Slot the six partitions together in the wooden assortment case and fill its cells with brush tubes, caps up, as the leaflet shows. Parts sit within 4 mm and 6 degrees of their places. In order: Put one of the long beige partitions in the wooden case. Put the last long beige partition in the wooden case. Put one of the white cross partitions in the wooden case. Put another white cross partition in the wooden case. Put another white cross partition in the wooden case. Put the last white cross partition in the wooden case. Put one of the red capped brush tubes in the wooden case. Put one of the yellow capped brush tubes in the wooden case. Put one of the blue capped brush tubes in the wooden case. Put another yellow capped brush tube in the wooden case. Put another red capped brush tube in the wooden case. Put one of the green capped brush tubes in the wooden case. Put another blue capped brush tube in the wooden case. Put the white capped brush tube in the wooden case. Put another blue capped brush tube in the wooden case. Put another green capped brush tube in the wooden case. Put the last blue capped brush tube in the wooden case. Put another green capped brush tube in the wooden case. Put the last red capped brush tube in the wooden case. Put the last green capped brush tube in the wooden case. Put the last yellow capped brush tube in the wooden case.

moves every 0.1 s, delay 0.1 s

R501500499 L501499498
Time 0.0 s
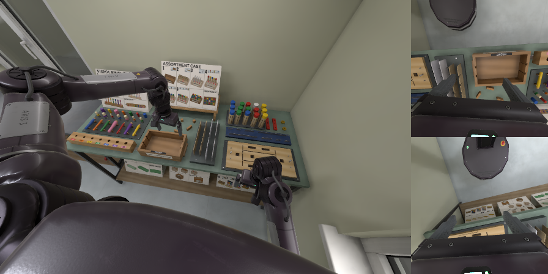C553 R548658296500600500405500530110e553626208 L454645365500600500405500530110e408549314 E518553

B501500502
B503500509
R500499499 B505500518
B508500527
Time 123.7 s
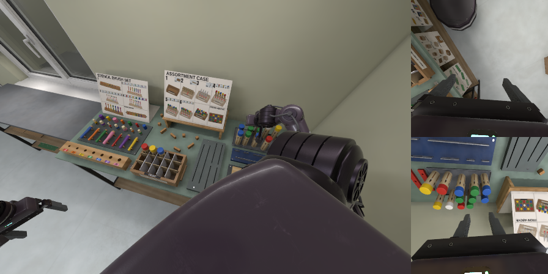C554 R566644373506583555401499513042e590607267 L361645261500600500425500434110e381548195 E459554

R555501497501509499500e506493488
R554504497500507500500e505493490
R553509496500505500500
R550516497
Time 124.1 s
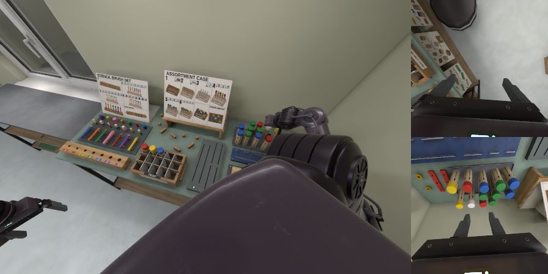C554 R590645372513583555403499524042e593603261 L361645261500600500425500434110e381548195 E459554

R546523497
R539532497500501500500
R530539497
R518539498
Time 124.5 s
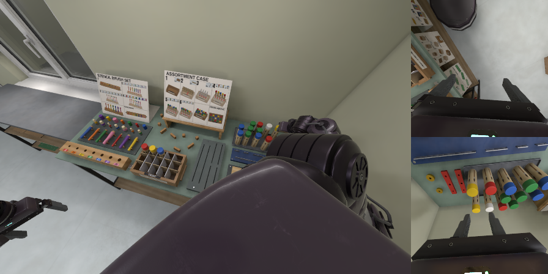C554 R610660371514583554403499526042e594602257 L361645261500600500425500434110e380548195 E459554

R508534499
R502523499
R500512498
R499504498
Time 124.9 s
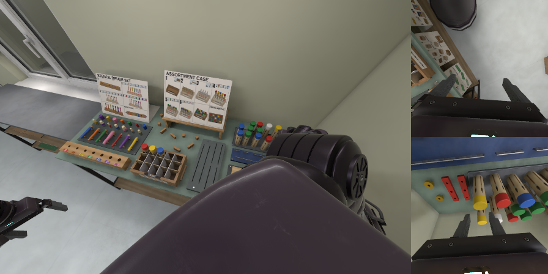C554 R613671371514583554403500526042e592603258 L361645261500600500425500434110e380548195 E459554

hold
hold
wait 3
R499499499
hold
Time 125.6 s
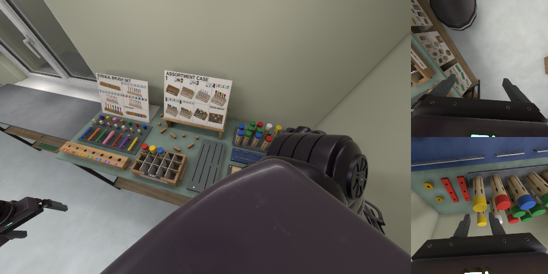C554 R612671371514583554403500526042e592603258 L361645261500600500425500434110e380548195 E459554

hold
hold
R499505499
R498511500501499499500
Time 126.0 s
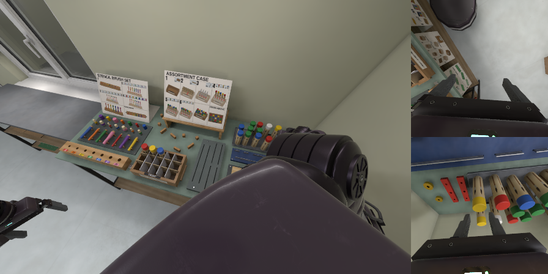C554 R612671371514583554403500526042e592603258 L361645261500600500425500434110e380548195 E459554

R498515500
R499516499
R500513499
R500508499
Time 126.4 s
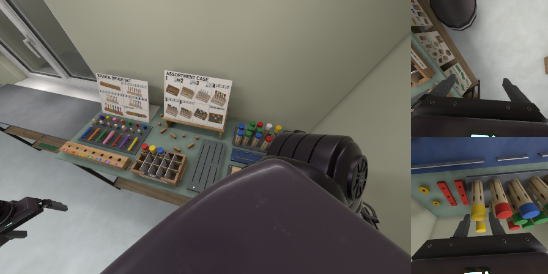C554 R611679371515582555403500525042e591605259 L361645261500600500425500434110e380548195 E459554

hold
hold
R500499499500500500489
hold
hold
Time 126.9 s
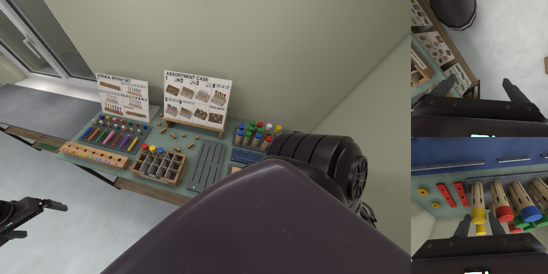C554 R611680372515582555403500525042e590605259 L361645261500600500425500434110e380548195 E459554

hold
hold
hold
R501491499500500500496e504496499
R501480499
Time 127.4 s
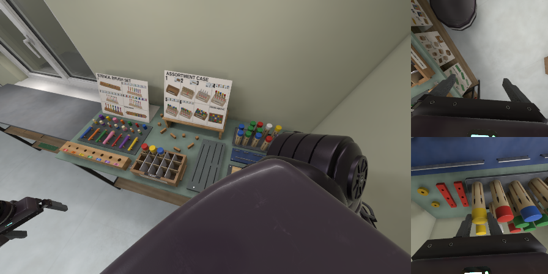C554 R611679371515582555403500525035e591605259 L361645261500600500425500434110e380548195 E459554

R500466499
R500455498
R501448499
R499447499
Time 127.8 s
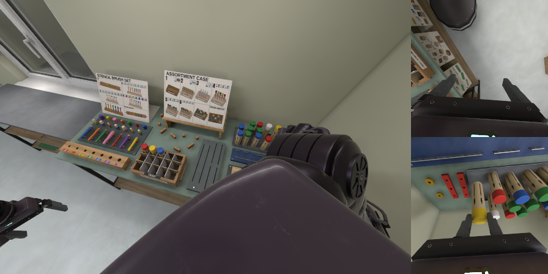C554 R611660371515582555403500525035e594601257 L361645261500600500425500434110e380548195 E459554

R492455498e507493503
R482465497e505495503
R466477495
R453487493500498500500
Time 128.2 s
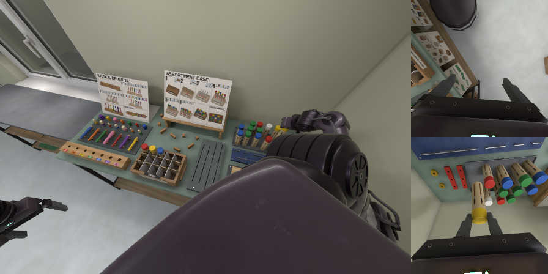C554 R605645371515582555403500525035e595600257 L361645261500600500425500434110e380548195 E459554

R446494492500496500500
R444498492500494500500
R444499493500492501500
R445500492500491501500e496505503
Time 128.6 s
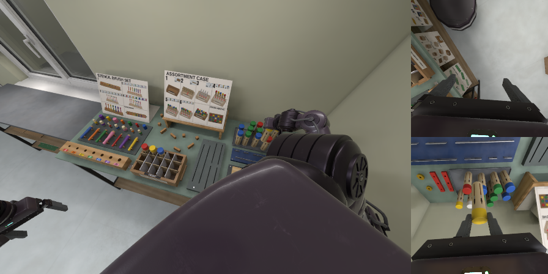C554 R578643367510582556401501517035e592603256 L361645261500600500425500434110e381548195 E459554

R445500492500491500500e497505506
R445500492500490500500e496506509
R444500492500490501500e496507512
R444500492500491501500
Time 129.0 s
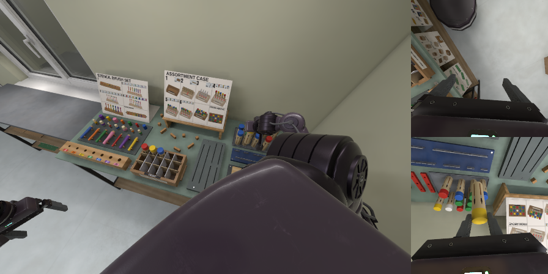C554 R553643364502582557400501503035e590606259 L361645261500600500425500434110e381548195 E459554

R444500493500491500500
R445500492500490500500
R445500492500490501500
R445499492500490501500
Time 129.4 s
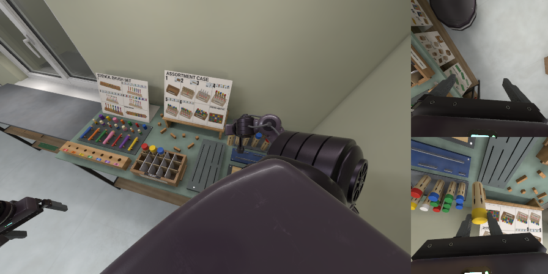C554 R528643360494582556401501488035e586610267 L361645261500600500425500434110e381548195 E459554

R445499492500491501500
R445500492500491501500
R445500491500490500500
R445500491500490500500
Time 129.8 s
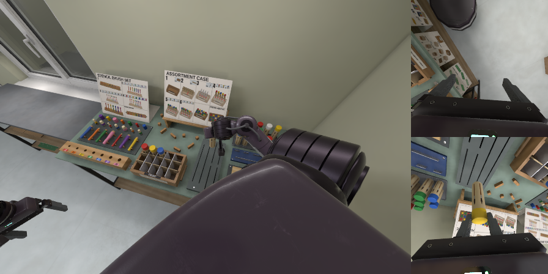C554 R503643357486583555403501474035e579615279 L361645261500600500425500434110e381548195 E459554

R445500492500491501500
R445500492500490501500
R445499491500490501500
R445499491500491501500
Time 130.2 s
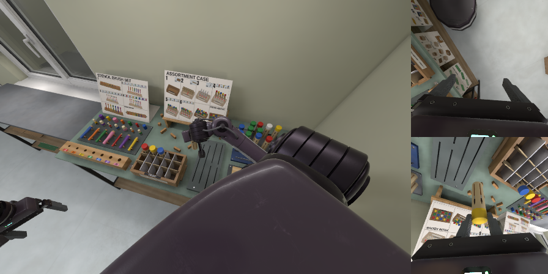C554 R478644353478582552408500461035e567618292 L362645260500600500425500434110e381548194 E459554

R445499491500492501500
R447499492500493501500
R454499493500495500500
R463499494500497500500
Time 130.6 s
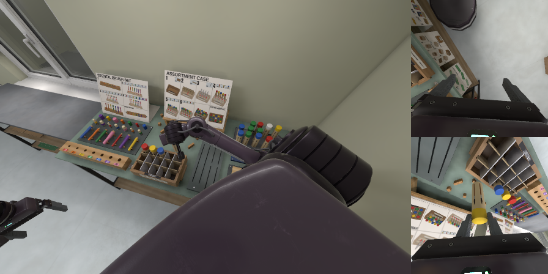C554 R455644350473582550412501452035e552618303 L362645260500600500425500434110e381548194 E459554

R476499495
R488499497
hold
R501499500
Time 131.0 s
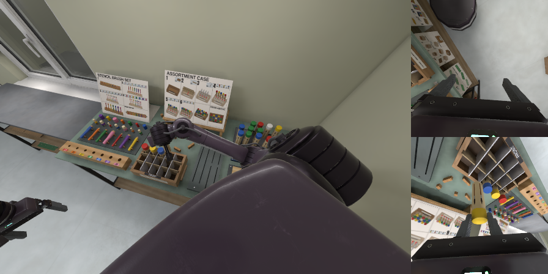C554 R448644349473582550413501451035e547617306 L362645260500600500425500434110e381548194 E459554

hold
hold
hold
hold
hold
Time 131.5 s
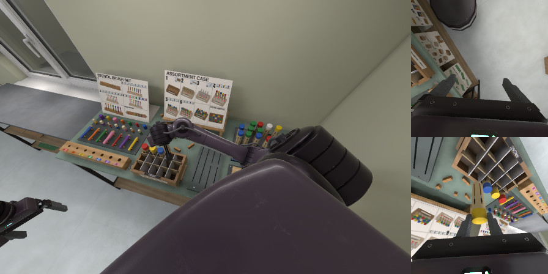C554 R448644349472582549413501451035e547617306 L362645260500600500425500434110e381548194 E459554

R503499500
hold
hold
hold
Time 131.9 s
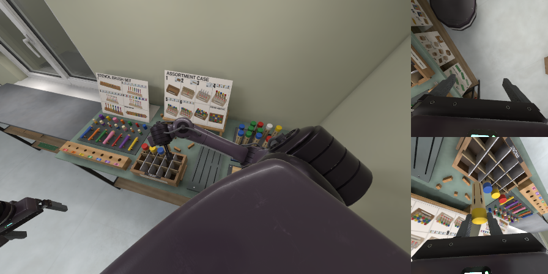C554 R448644349472582549413501451035e547617306 L362645260500600500425500434110e381548194 E459554

R501508500500499501500e503494510
R501517499e508489518
R501529500499500501500e511484523
R501540500499500501500e510482524
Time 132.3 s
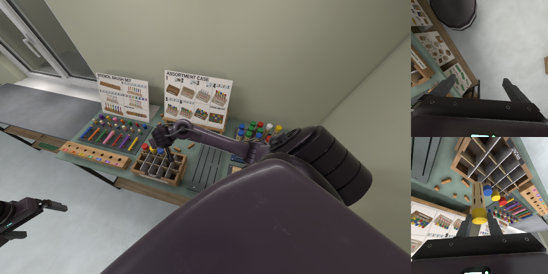C554 R448649349471582549413500450035e549614310 L362645260500600500425500434110e381548194 E459554

R502548500
R502550499
R502543499
R502533499
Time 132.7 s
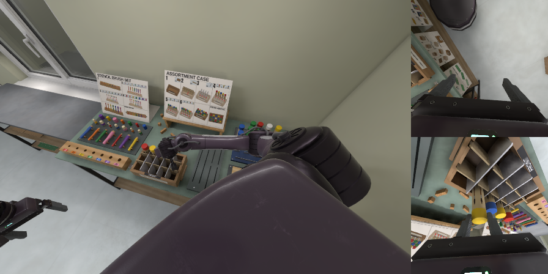C554 R448672349471582549413499450035e552607319 L362645260500600500425500434110e381548194 E459554

R502521499
R501512499
hold
hold
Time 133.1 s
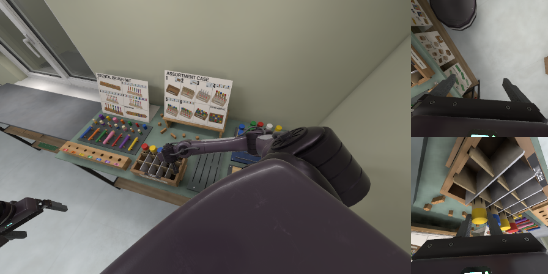C554 R448678349471582549413499450035e550607320 L362645260500600500425500434110e381548194 E459554

hold
R501501499500500500510
R501501499500500500507
hold
hold
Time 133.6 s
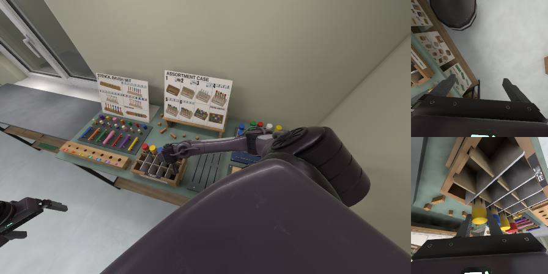C554 R448678349471582549413499450035e550607320 L362645260500600500425500434110e381548194 E459554

hold
hold
hold
R502499499
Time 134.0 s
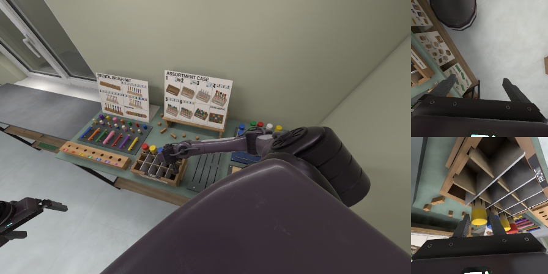C554 R448679349471582549413499450045e550607319 L362645260500600500425500434110e381548194 E459554

hold
hold
hold
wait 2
R501491500
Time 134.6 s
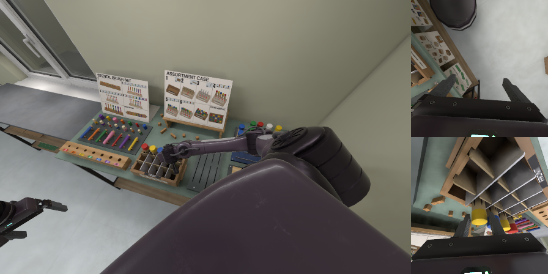C554 R448679349471582549413499450042e551607319 L362645260500600500425500434110e381548194 E459554

R501481500
R502468500
R505458500e505503495
R511452503e507506490
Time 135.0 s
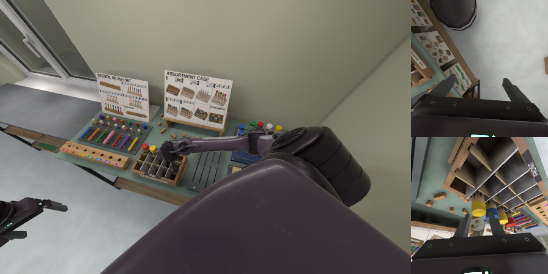C554 R448668349471582549413499450042e553607318 L362645260500600500425500434110e381548194 E459554

R518452506e508512482
R529458509e510515476
R539466513e511516471
R546477516500503500500e513513471
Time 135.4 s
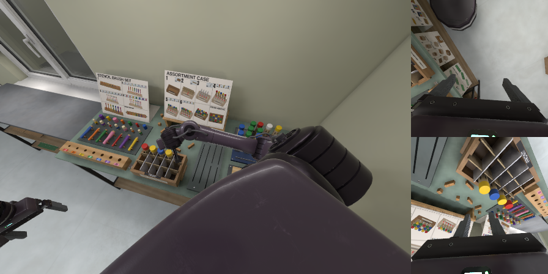C554 R455650351470582549413499450042e558611312 L362645260500600500425500434110e381548194 E459554

R551486517500506500500e514508473
R553493518500508499500e517504478
R554498518500510499500e519500483
R554500517500512500500e521497485
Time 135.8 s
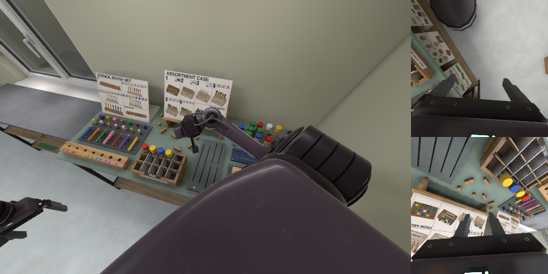C554 R479643360475582552409499458042e568615298 L362645260500600500425500434110e381548194 E459554

R554500515499512500500e522495485
R555500514499511499500e522493486
R555500513500511499500e523492486
R555500511500511500500e522492485
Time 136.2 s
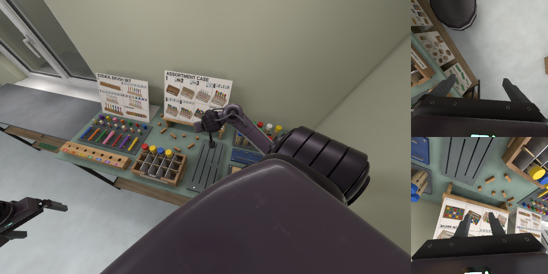C554 R503643367485583554403499474042e579612290 L362645260500600500425500434110e381548194 E459554

R555500510500511500500
R555500509500512499500
R555500508500512499500
R555500507500511499500
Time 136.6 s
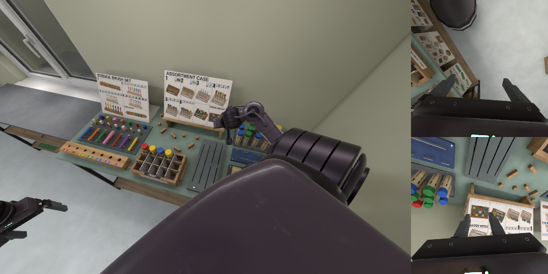C554 R527643372494583556400499491042e588608282 L361645260500600500425500434110e381548194 E459554

R555500505500511500500
R556500503500511500500e513490482
R556499502500511499500
R556499501500511499500
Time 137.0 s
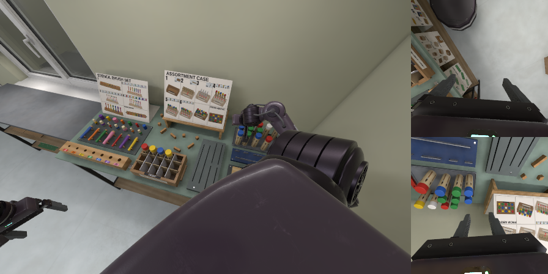C554 R552643375504583556400499508042e593604273 L361645261500600500425500434110e381548194 E459554

R555501500500511500500
R555504500500509499500
R554507499501507499500
R550515499501505500500e508490484
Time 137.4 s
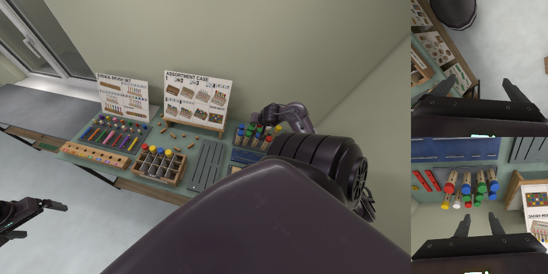C554 R576645375513583555403500522042e595602265 L361645261500600500425500434110e381548195 E459554

R546524499
R538533499
R528540499
R517540499
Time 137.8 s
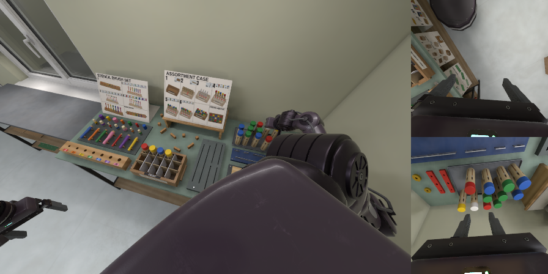C554 R593654376514583554403499526042e597599261 L361644261500600500425500434110e380548195 E459554

R507534498
R501523498
R500512498e501499503
R499504499
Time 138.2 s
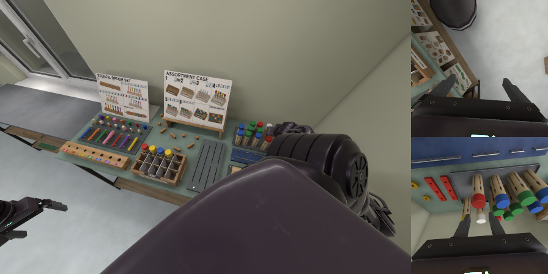C554 R598669375514583554403500526042e596600260 L361645261500600500425500434110e380548195 E459554

hold
hold
hold
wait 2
R499499498
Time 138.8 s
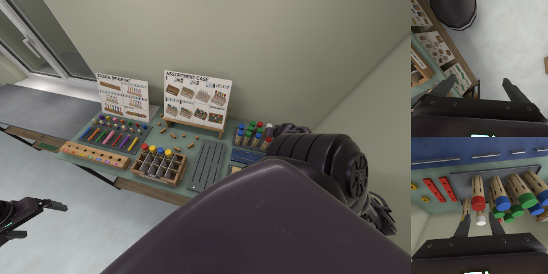C554 R598671376514583555403500526042e596600261 L361645261500600500425500434110e380548195 E459554

hold
hold
hold
R500506499
R500512499
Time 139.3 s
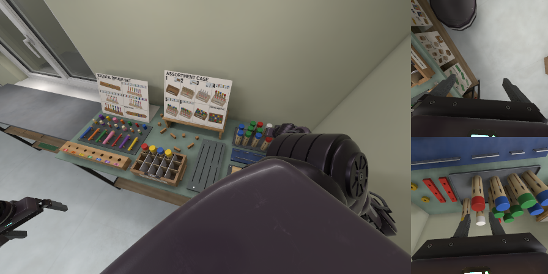C554 R598671375514582555403500526042e596600261 L361645261500600500425500434110e380548195 E459554

R500516498500500499500
R500517498
R500513499
R500507499
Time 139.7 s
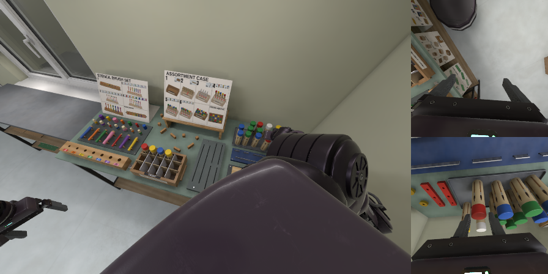C554 R597678375515583554403501526042e595601262 L361645261500600500425500434110e380548195 E459554

hold
hold
R501499499500500500489
hold
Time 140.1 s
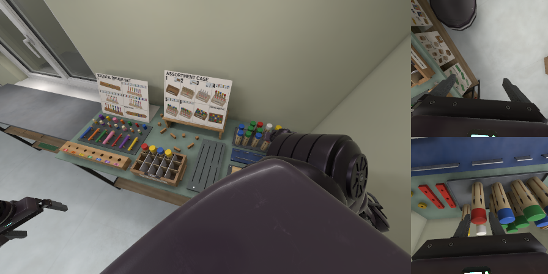C554 R598679375515582554403501526042e595602262 L361645261500600500425500434110e380548195 E459554

R500500499
hold
hold
hold
R500491499
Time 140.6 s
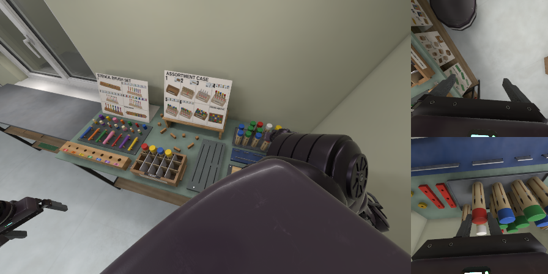C554 R598679375515582555403501526035e595602262 L361645261500600500425500434110e380548195 E459554

R500481499
R500466499
R499455498
R497449496e506493497
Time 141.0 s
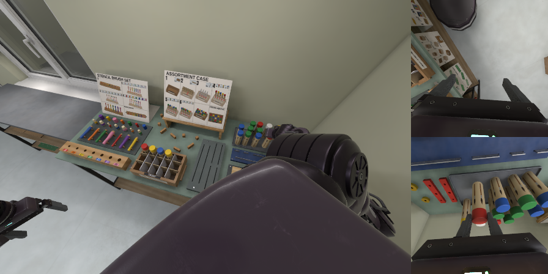C554 R597669375515582555403501526035e596600260 L361645261500600500425500434110e380548195 E459554

R493447494e505494499
R485451489e502497498
R477460484e499499497
R468475478500497500500e497501491
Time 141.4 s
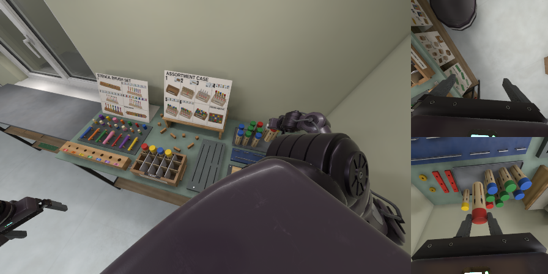C554 R591645370515582555403501526035e597598257 L361645261500600500425500434110e380548195 E459554

R459489475500495500500e495502486
R452497476500492500500
R448499479500490501500
R447500483500490501500
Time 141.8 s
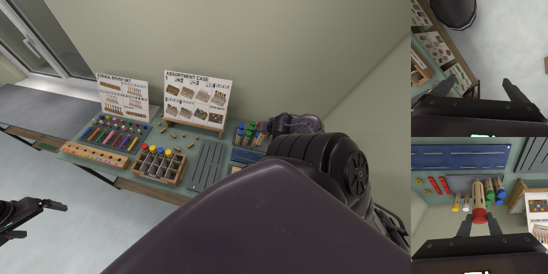C554 R570643360509582556401501515035e594599251 L361645261500600500425500434110e381548195 E459554

R446500486500489500500e498503503
R445501488500489500500e499504509
R445501489500489501500e498506513
R445500490500489501500e498508518
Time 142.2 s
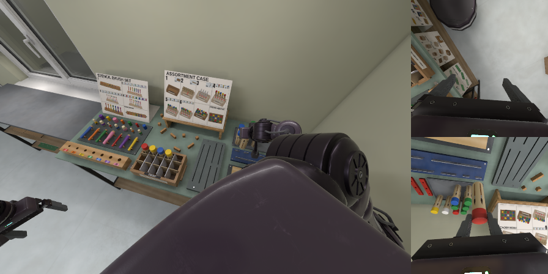C554 R546643355500582557400501498035e594601254 L361645261500600500425500434110e381548195 E459554

R446500491500489501500e497510524
R446500492500489501500e494512529
R445500492500489500500e490514532
R445500493500489500500e486516534
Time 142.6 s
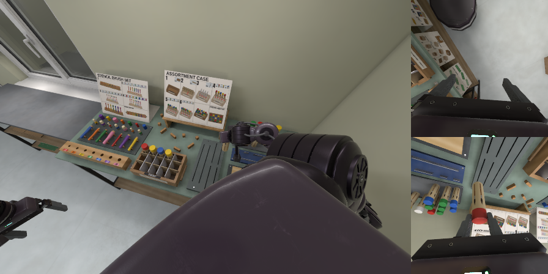C554 R521643351490583556402501482035e592605265 L361645261500600500425500434110e381548195 E459554

R445500494500490501500e481517535
R445500494500490501500e475518534
R445500494500489501500e470518532
R445500495500489501500e467517530
